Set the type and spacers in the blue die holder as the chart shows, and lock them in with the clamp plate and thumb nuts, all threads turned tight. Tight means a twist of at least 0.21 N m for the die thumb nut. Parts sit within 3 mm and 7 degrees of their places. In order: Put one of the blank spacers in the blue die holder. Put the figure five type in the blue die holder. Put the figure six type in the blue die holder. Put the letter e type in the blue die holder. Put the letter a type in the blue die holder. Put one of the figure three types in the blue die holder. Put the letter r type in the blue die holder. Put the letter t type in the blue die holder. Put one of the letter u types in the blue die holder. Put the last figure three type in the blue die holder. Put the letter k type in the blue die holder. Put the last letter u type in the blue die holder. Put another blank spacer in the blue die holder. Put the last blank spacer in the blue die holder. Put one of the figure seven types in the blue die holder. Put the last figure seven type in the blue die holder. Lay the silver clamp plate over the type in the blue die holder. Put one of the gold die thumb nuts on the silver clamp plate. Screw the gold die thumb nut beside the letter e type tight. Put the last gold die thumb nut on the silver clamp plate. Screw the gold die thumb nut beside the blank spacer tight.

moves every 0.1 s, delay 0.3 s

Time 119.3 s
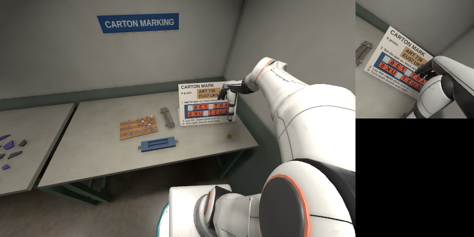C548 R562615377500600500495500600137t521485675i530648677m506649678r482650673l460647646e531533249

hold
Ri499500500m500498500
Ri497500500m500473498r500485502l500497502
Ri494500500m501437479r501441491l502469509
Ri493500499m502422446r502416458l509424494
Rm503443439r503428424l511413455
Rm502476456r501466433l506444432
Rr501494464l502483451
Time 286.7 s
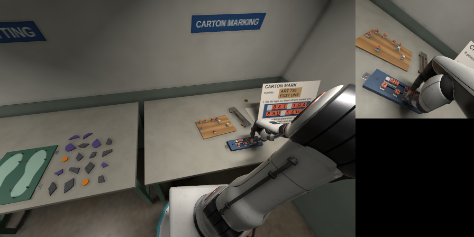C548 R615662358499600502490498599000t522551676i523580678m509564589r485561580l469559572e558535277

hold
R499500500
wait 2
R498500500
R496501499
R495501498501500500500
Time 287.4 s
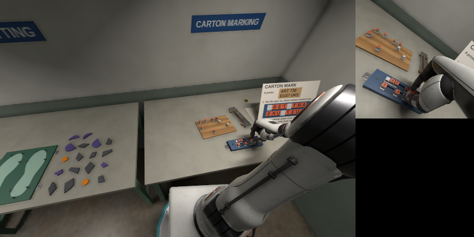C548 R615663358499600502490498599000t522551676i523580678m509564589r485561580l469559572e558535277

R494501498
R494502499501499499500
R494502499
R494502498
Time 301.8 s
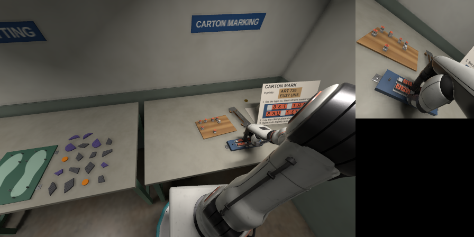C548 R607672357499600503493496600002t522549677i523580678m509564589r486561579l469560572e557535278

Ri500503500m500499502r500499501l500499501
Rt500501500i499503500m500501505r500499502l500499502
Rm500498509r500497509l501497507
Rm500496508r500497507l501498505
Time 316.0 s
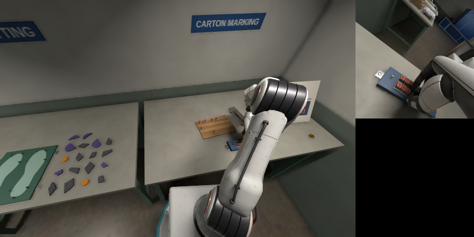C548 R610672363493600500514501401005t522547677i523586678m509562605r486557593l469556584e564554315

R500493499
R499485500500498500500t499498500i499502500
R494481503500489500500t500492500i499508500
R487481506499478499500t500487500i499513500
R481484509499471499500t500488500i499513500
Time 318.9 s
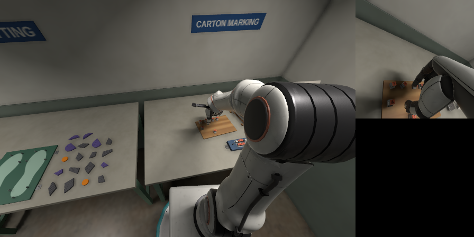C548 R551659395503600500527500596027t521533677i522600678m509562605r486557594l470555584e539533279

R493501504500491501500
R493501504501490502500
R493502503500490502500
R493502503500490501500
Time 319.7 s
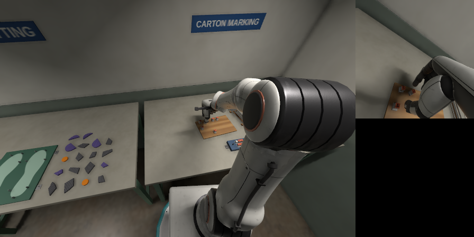C548 R545661398502600500495500600027t521533677i522600678m509562605r486557594l470555584e540534283

R491505506501483501500
R493505504501486501500
R495505503500489501500
hold
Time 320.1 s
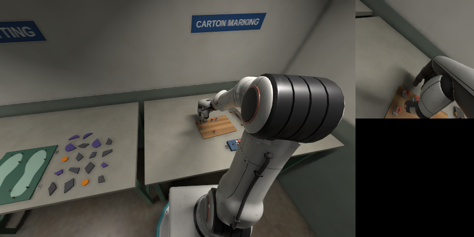C548 R540663401500600501473499596027t521533677i522600678m509562605r486557594l470555584e541535288

R500501499
hold
hold
hold
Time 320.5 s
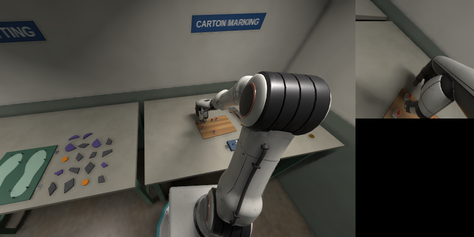C548 R539665402500600501461499592027t521533677i522600678m509562605r486557594l470555584e543537292

R501499500t500502500i500498500
R502501502t500507500i500493500
R504503503501500501500t500508500i500492500
R503505502t500505499i500495499m500500499r500500499l500500499
R501505500t500501500i500497500m500500501r500500501l501500500
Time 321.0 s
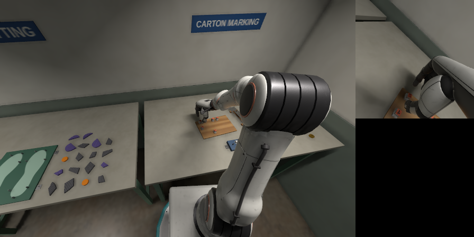C548 R539665402500600501461499592027t521533677i522600678m509562605r486557594l470555584e543537293

R500506499t500503500i500495500
R500507499t500502500i500496500r500500501l500500501
R500507499t500504500
R500506499t500502500i500497499m500500499r500500499
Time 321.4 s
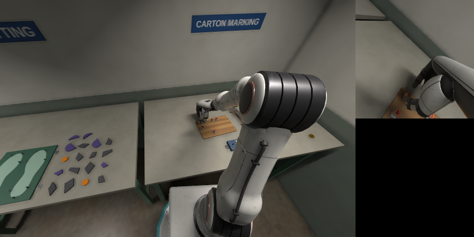C548 R540667403499600502461498592016t522540676i522593678m509562605r486557593l470555584e544538295

R500505499t500505499i500494499m500500497r500500497l501500498
R500503499t500503500i500497500m499500500r500500499l501500500
Rt500503500i500497500r500500501
Rt499502501i500498501l500500501
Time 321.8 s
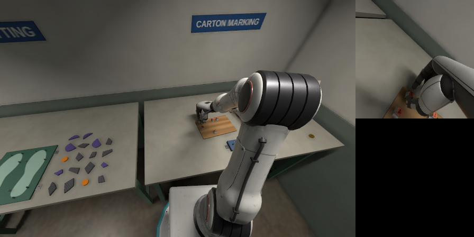C548 R540670403499600502461498592011t522543676i522588678m509562606r486557594l469555585e544539297

Rt499503500i500497500
Rt499504500i500496500
Rt500505500i500495500
hold
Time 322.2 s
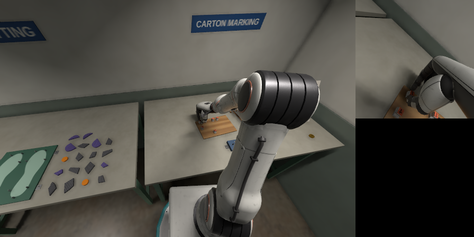C548 R540671403499600502461498592005t522547676i522584678m508562605r486557594l470555585e544539297

Rt501502499i501498499m500500499r500500499
Rt501506498i501495498m501500497r500500497l501501497
Rt501509496i501491496m501499495r500500496l501501496
Rt501509497m500500495r500500496
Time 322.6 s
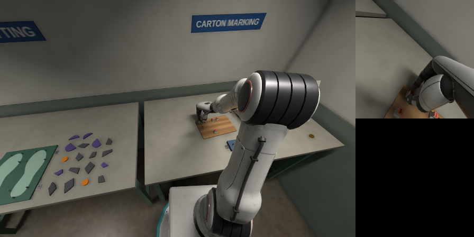C548 R540671403499600502461498592000t521550677i522581679m508562606r486557594l470555585e544539297

R500493499t501510497i502490497m500500495r500500496l501501496
R502485498m500500495r500500496
R509476494500501500500m500500496r500500496l501501497
R518472488500503500500i501491497m500500496r500501496l500501497
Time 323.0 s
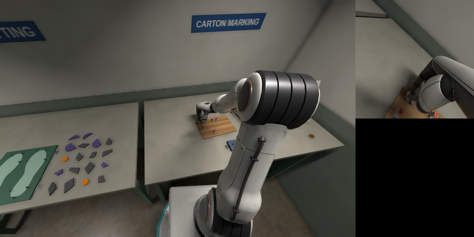C548 R540671403499600502461498592000t521550676i523580678m509561601r486557590l470556581e544539297

R534475479500504500500m500500496r500501496l500500497
R548483471500505500500m500500496r499501496l500501497
R553491467500506501500m500500496r499501496l500501497
R555494466499506501500
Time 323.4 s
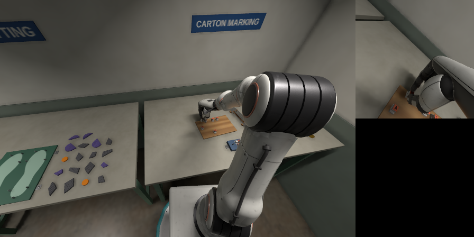C548 R543663401499600502463498593000t521551676i523580678m509562596r486557586l470558577e544536290

R555496466499505500500m500501497r500502498l500501498
R554498467499505499500
R556500466499506499500
R555502467499506500500m500501499r499502499
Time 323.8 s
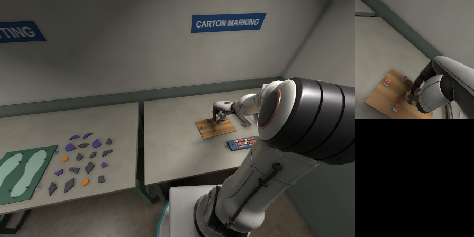C548 R566657388498600504471496596000t521551676i523580678m509562591r486558581l469559573e545533280

R556504466499506500500
R554506467499505499500
R550508469499505499500
R543510473498505499500
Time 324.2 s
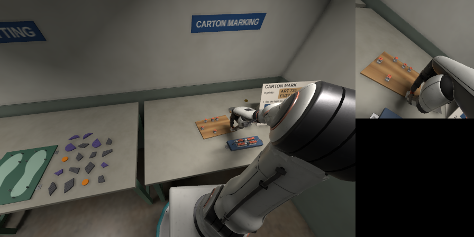C548 R593657372498600505480494598000t521551676i523580678m509564589r486561580l469559572e550533276

R530511481498504499500
R517510490499503499500
R507507495
hold
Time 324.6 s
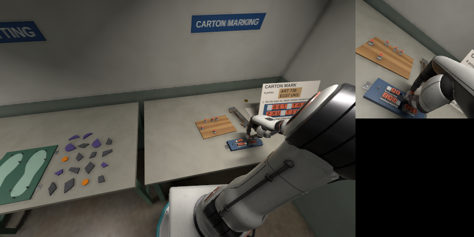C547 R613660360498600505487495599000t521551676i523580678m509564589r485561579l469560572e557535277

hold
hold
R500500500
hold
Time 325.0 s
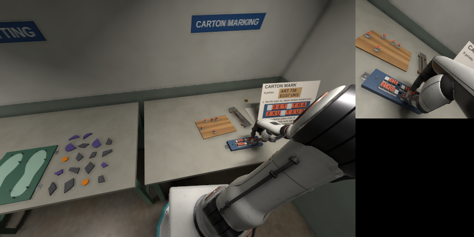C548 R616663358498600505489495599000t521551676i523580678m509564589r485561579l469560572e559536277

R497500500
R495501499499500500500
R494501499498499499500
R494500500498499499500
R494500500
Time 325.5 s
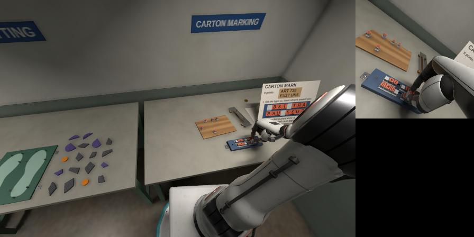C548 R616663358499600505489495599000t521551676i523580678m509564589r485561579l469560572e559535277

R495501500498500500500
R494502500
R494501500498500500500
R494501499
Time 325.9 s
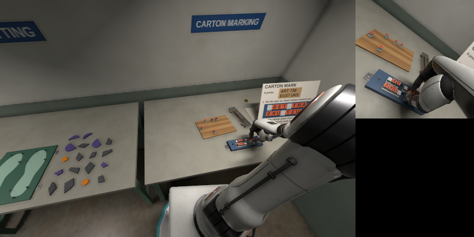C548 R613663358499600502488498599000t521551676i523580678m509564589r485561579l469560572e557535277

R496502499
R498504499
R499505500
R499506500
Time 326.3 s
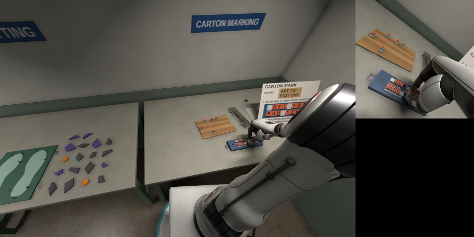C548 R611664358500600499488501599000t521551676i523580678m509564589r485561579l469560572e556535277

R499505500
R500505500500499499500
R500504500
R502502500500500500500
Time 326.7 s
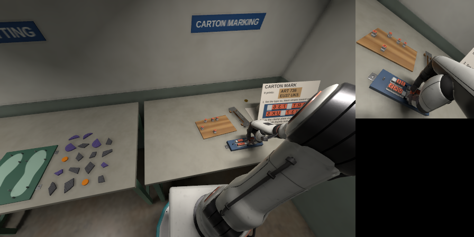C548 R611667358499600499488501599000t521551676i523580678m509564589r485561579l469560572e557535278

R503500500
R502499500
hold
R497499499
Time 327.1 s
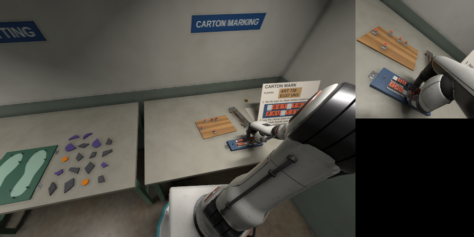C548 R611668358500600499488501599000t521551676i523580678m509564589r485561579l469560572e559536279

hold
R498499498501500500500
R499500498502500500500
R500502499503500501500
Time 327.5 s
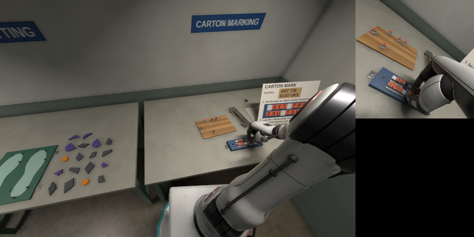C548 R611668358500600499488501599000t521551676i523580678m509564589r485561579l469560572e559536279

R501503500504500501500
R500503499
R499502498502500500500
hold
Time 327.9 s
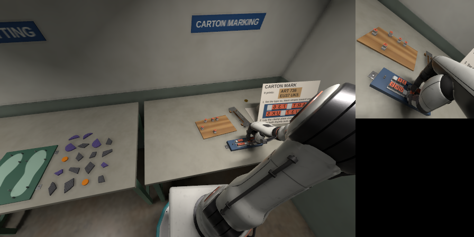C547 R611669358499600502488498599000t521551676i523580678m509564589r485561579l469560572e559536279

R500500499500500500500t500505499i501494498
Rt500501500i500499500
Rt500499500i500501500
R499500500t500499500i500502500
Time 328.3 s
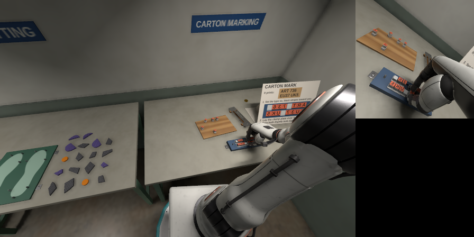C547 R611670357499600505488495599000t521550676i523580678m509564589r485561579l469560572e560536279

Rt500498500i500502500
hold
hold
Rt500501500i499503500m500498507r501497504l501497504
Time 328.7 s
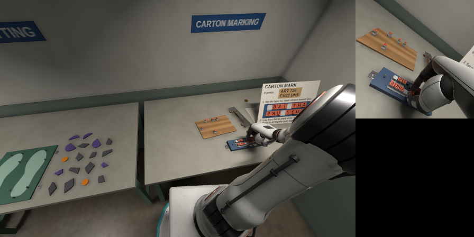C548 R611670357499600505488495599003t521548677i523581678m509564589r485561579l469560572e560536279

Rt500501500m500499506r500497509l500498504
Ri499503500m500498511r501498506l500497508
Rr500499504
Rm499500507r500500503l501499505
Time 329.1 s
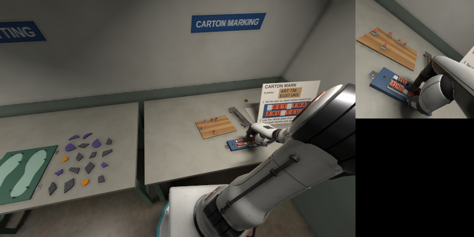C548 R611670357499600505488495599005t521547677i523582678m509563590r486560580l469559573e560536279

Ri499502500
Rr500500503
Ri499503501
hold
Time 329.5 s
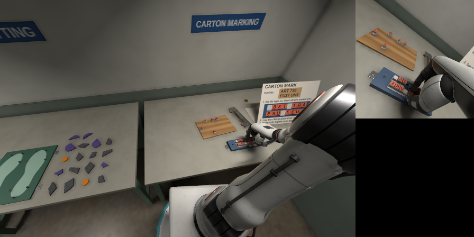C547 R611670357499600505488495599004t521548677i522584678m509561601r486558588l469556581e560536279

Rr500500501
hold
hold
R499494501i499504500
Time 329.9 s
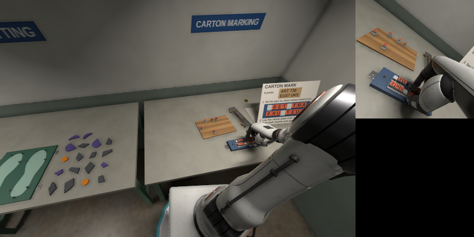C547 R611670357499600505488495599004t521548677i522584678m509562603r486558591l469556582e560536279

R497486502500501500500t500498500i499506500
R486479511500507500500t500492500i499509500m500500501r500500501l501500501
R473476521499513500500t500486500i499512500m500499501r500500502l501500502
R462480529499516500500t500487500i500511500m499499502
R458486532500516499500
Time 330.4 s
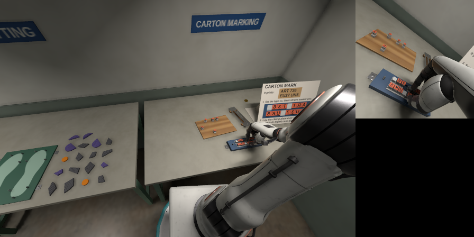C548 R610667358499600505488495599006t521548677i522587678m509562603r486558591l469556582e558535277

R464492527500513499500r499500501
R475495519501509500500i500501500
R480497515501507501500
R482497513500506500500
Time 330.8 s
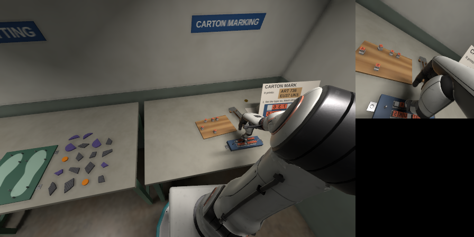C548 R596659369500600503511497599026t521534677i522599678m508562605r486558593l470556584e545532272

R482497513500506500500
R482498514500506500500
R485498512500506500500
R487499510501505500500
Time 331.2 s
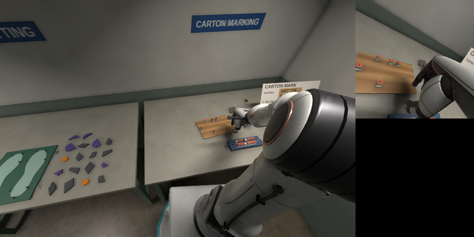C548 R586658377500600503523497597027t521533677i522600678m508562605r485557593l470556584e542532270

R488499509501504500500
R488500509500504500500
R488499509500505500500
R488499508500505500500
